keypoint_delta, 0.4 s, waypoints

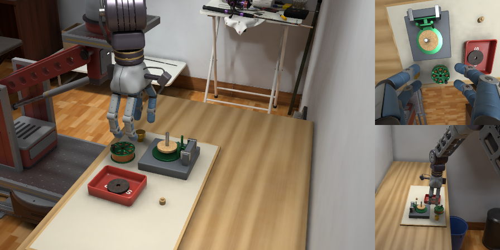R -97 461 777, 5 100 -1, -37 1 -93, 65, tips 18 -41 146, 18 40 146, -18 41 146, -18 -41 147. Base. Camera 561, 2 51 86, 100 -4 0

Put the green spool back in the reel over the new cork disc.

R476530503493501506482500501t500500500i500500500m500500500 B500500500
